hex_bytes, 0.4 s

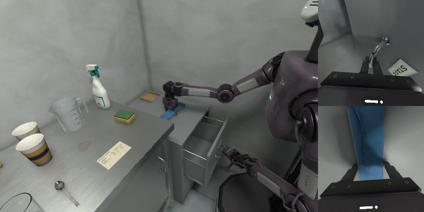R 30 677 955, 2 100 -3, 74 -3 -67, 82. L 366 875 715, -16 58 80, -58 -71 40, 12. Base. Camera 1401, -5 54 84, 100 9 0

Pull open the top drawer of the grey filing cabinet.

8047FA8017EE81680154D6625385B6800800800FFF800800800
